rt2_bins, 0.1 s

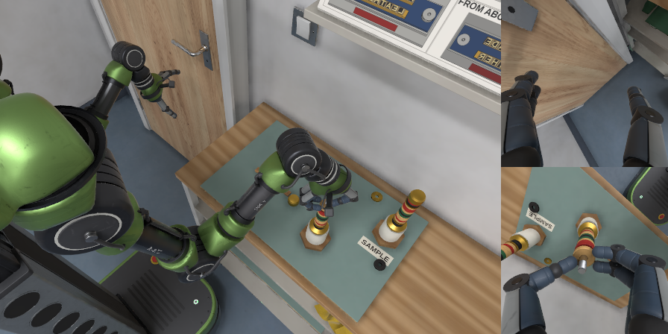R 484 -407 1014, 6 -5 -100, -64 77 -8, 19, tips 0 -18 129, 12 18 131, -12 18 131. L 530 258 917, 64 10 -76, -61 -53 -59, 126, tips 0 75 145, 12 -74 147, -12 -74 147. Base. Camera 80 -552 1775, 39 39 -83, 68 -73 -2

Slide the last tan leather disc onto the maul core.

0 128 128 127 128 128 128 246 128 124 130 128 131 129 128 131 129 128 128 128 128 128 128 0 128 128 128 128 128 128 128 128 128 128 128 128
